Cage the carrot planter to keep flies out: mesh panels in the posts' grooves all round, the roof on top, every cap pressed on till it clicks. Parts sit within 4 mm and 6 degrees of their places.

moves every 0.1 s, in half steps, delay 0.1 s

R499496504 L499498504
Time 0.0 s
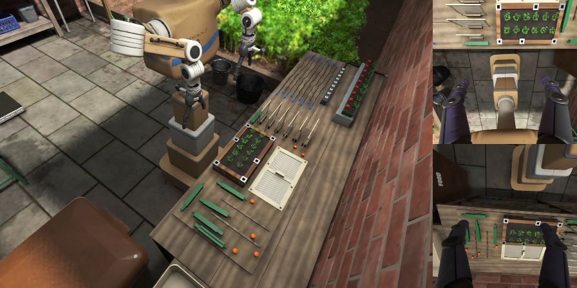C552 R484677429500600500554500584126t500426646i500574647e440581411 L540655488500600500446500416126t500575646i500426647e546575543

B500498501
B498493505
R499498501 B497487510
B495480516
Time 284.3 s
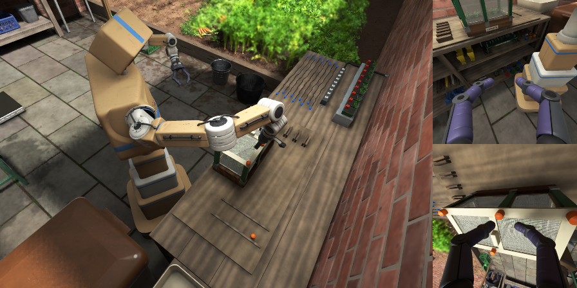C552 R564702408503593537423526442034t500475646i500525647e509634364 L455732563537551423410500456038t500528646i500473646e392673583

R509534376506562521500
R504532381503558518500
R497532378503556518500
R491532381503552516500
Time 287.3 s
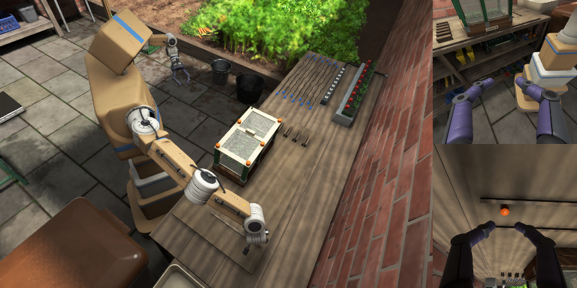C552 R554751324519594528418500557034t500475646i500525647e495664336 L455732563537551423410500456038t500528646i500473646e392673583

R496538503502500498500t500506500i500494500
R498534500t500502499i500498499
R498524500t500506498i500491497
Rt500505500i500495500
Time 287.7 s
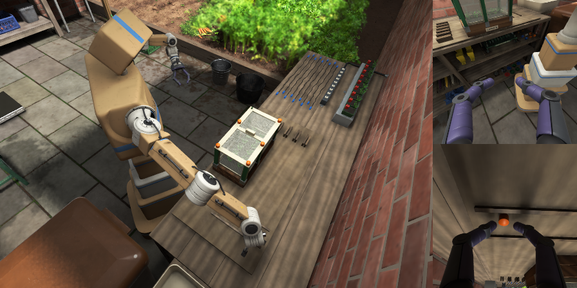C552 R554759324519594528418500557027t500478646i500522646e496670338 L455732563537551423410500456038t500528646i500473646e392673583

R496500501t500503501i500497501
Rt500502501i500498501
Rt500504500i500496500
Rt500503499i500496499
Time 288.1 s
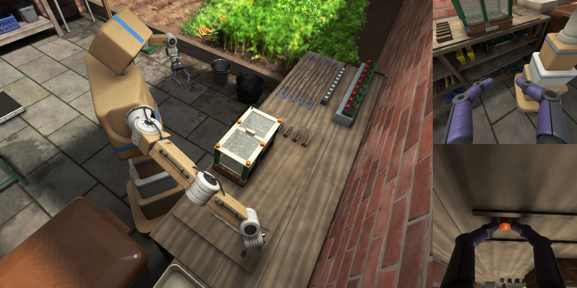C552 R554760324520594528418500557019t500482646i500518646e496670338 L455732563537551423410500456038t500528646i500473646e392673583

Rt500508497i500489496
Rt500511495i500483493
Rt500511495i500482492
R498494500t500512496i500482493
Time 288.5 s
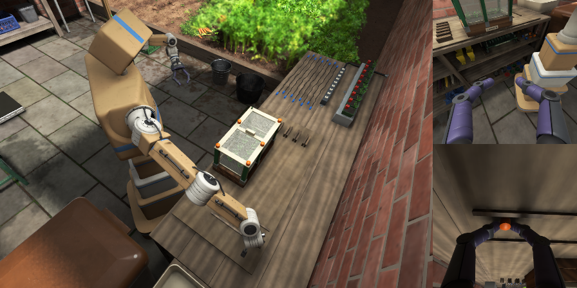C552 R554760324520594528418500557015t500484645i500516646e496670338 L455732563537551423410500456038t500528646i500473646e392673583

R498484500
R498468500t500512496i500482493
R496444503t500512495i500481492
R498424509
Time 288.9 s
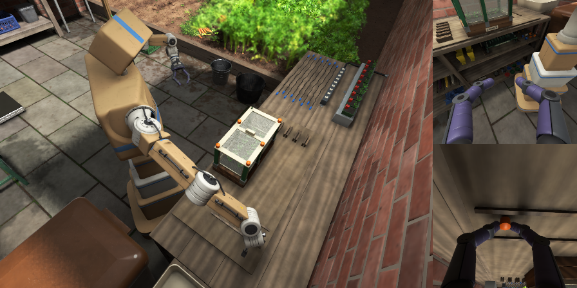C552 R554756324520594528418500557014t500485646i500515646e495666336 L455732563537551423410500456038t500528646i500473646e392673583

R497406527502500502500
R499394549503500506500
R499396569505500507500
R500400584505498507500
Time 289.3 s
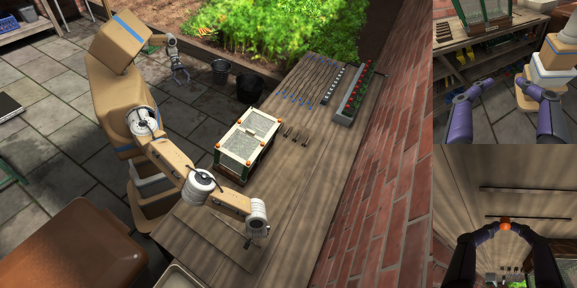C552 R554737331519594529418498558014t500485646i500515646e492655332 L455732563537551423410500456038t500528646i500473646e392673583

R500408596505498505500
R500416604505498507500
R500426606505498507500e516466519
R503430611505498507500e519456525
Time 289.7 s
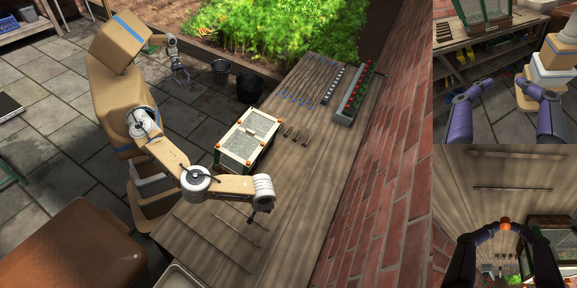C552 R555719351515593533418493557014t500485646i500515646e492648332 L455732563537551423410500456038t500528646i500473646e392673583

R502434614505500505500e523450532
R502438616505500505500e526456538
R502442616503498506500e529456547
R502448616e531456555
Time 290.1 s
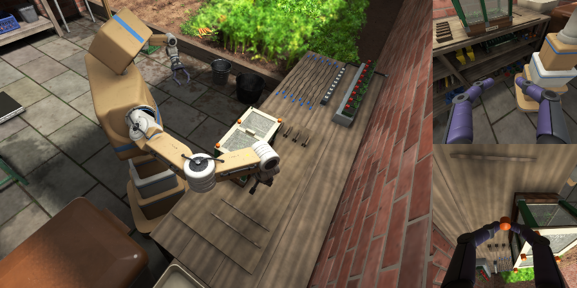C552 R556707372512593535418489556014t500485646i500515646e495641337 L455732563537551423410500456038t500528646i500473646e392673583

R502450618500498502500
R501454620500498502500
R501456622e532460579
R501460622e529462586
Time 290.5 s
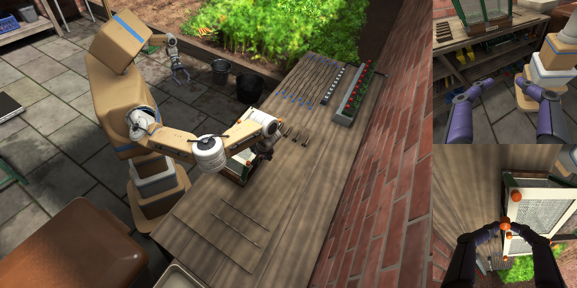C552 R557696400509593534418487555014t500485646i500515646e503630353 L455732563537551423410500456038t500528646i500473646e392673583

R503464620500500500500e526468595
R503468622498500498500
R501472622497500496500
R501476624497500496500
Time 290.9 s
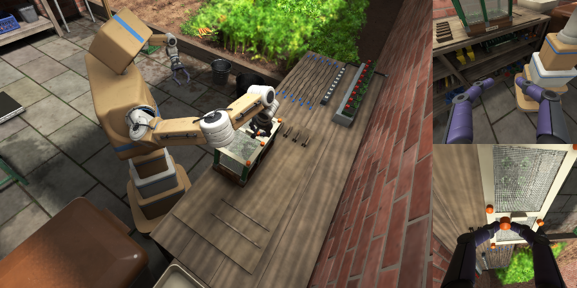C552 R558689426509594533417488555014t500485646i500515646e507624374 L455732563537551423410500456038t500528646i500473646e392673583

R502482626499500494500
R502488626499502494500
R501496624498502492500
R501508622497502493500
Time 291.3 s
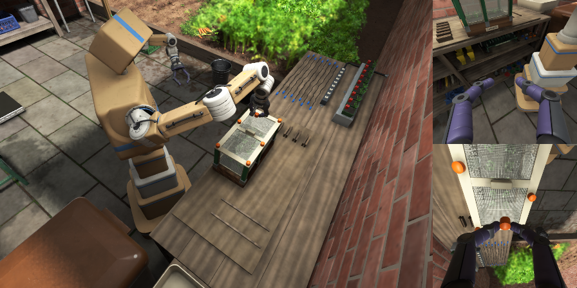C552 R559686454512594531418492556014t500485646i500515646e506624401 L455732563537551423410500456038t500528646i500473646e392673583

R503524620498502490500e458546653
R503538611498502490500e456566633
R501554587500502490500e467574594
R497566560500500492500e480570557
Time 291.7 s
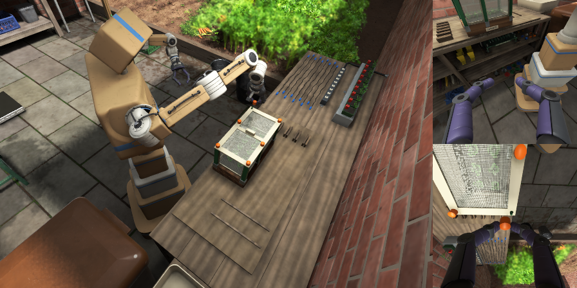C552 R560693479517595528418498557014t500485646i500515646e498635428 L455732563537551423410500456038t500528646i500473646e392673583

R499558527e498546521
R499540506e504522501
R499518496e505506495
hold
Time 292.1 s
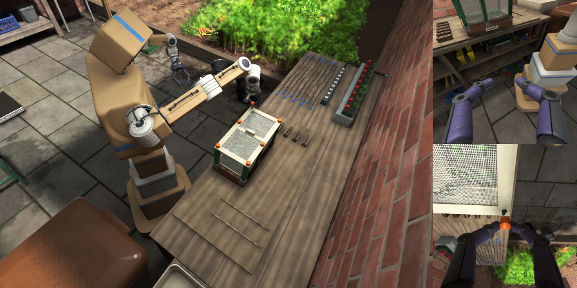C552 R560704485519594528418500557014t500485646i500515646e498641430 L455732563537551423410500456038t500528646i500473646e392673583

hold
hold
hold
hold
R496498491
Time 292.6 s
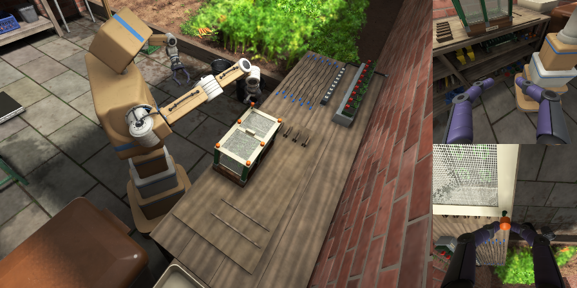C552 R561704485520594528418500557014t500485646i500515646e498640430 L455732563537551423410500456038t500528646i500473646e392673583

R496498489500500498500
R496500489
R494504491
R495508493
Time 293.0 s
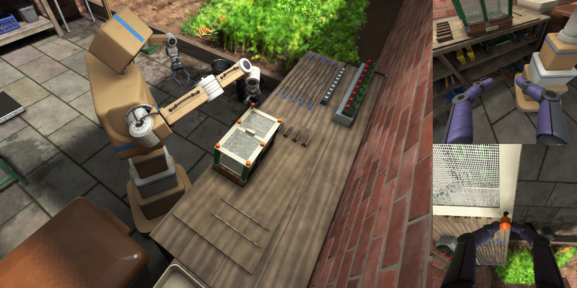C552 R561705484520594528418501557014t500485646i500515646e499640429 L455732563537551423410500456038t500528646i500473646e392673583

R495510493
R495510493
R495508493
R495508495
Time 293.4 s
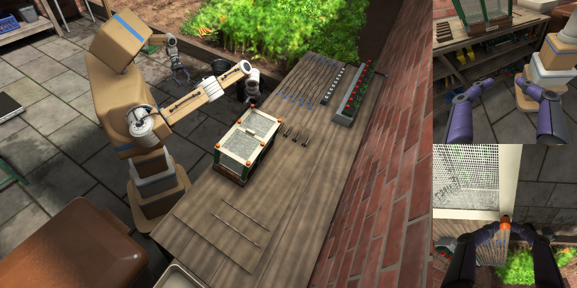C552 R561707484520594528418501557014t500485646i500515646e499640429 L455732563537551423410500456038t500528646i500473646e392673583

R495510495
R495510495
R495508493
R495506493
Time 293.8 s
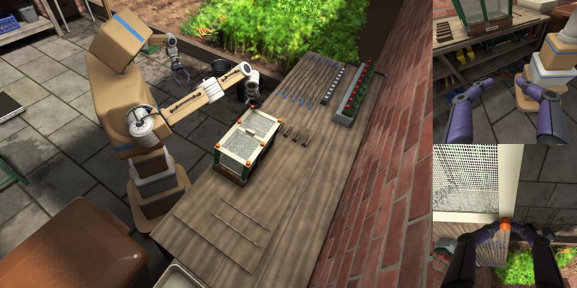C552 R561709484520594528418501557013t500485645i500515646e500641428 L455732563537551423410500456038t500528646i500473646e392673583

R495498495
R495496495
hold
hold
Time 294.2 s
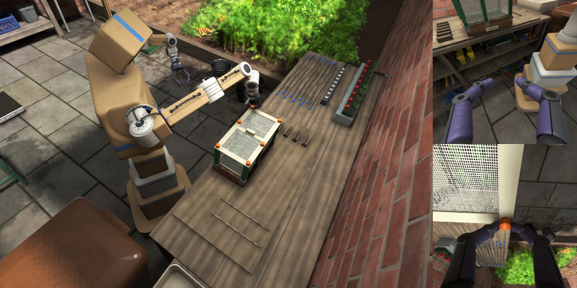C552 R561709484520594528418501557013t500485645i500515646e500642429 L455732563537551423410500456038t500528646i500473646e392673583

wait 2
Rt500510496i500484494
Rt500504499i500493498
Rt500499500i500501500
Rt500497500i500503500
